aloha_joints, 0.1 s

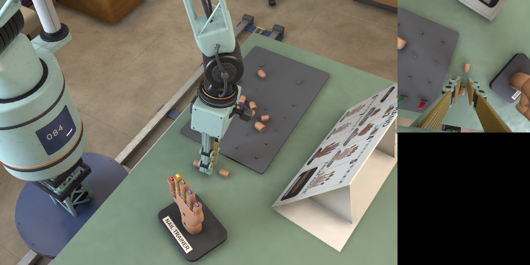R joints -16 41 126 -21 20 25, 600 124 30, -5 -14 -99, 19 -97 13, 22. Torso joints 121. Base. Camera 972 -414 968, -37 51 -78, 84 55 -5
[-0.283, 0.711, 2.196, -0.361, 0.342, 0.441, 0.12, 0.121, 0.000, 0.000, 0.000]

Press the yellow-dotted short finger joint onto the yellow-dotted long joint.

[-0.284, 0.713, 2.199, -0.369, 0.336, 0.449, 0.12, 0.121, 0.000, 0.000, 0.000]
